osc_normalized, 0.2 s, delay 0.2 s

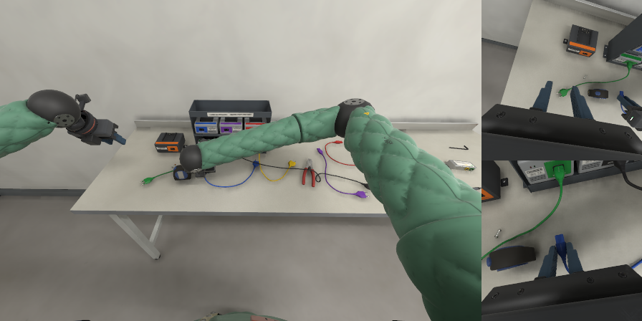R 663 162 47, 53 3 -85, 6 -100 0, 19. L 640 450 225, 52 0 -85, 0 -100 0, 36. Base. Head 0 43. Camera 144 6 602, 73 0 -69, 0 -100 0

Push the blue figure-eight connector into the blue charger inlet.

[0.002, 0.000, 0.003, 0.000, 0.000, 0.000, 1.00, 0.000, 0.000, 0.000, 0.000, 0.000, 0.000, 0.34, 0.000, 0.000, 0.000, 0.000, 0.000]
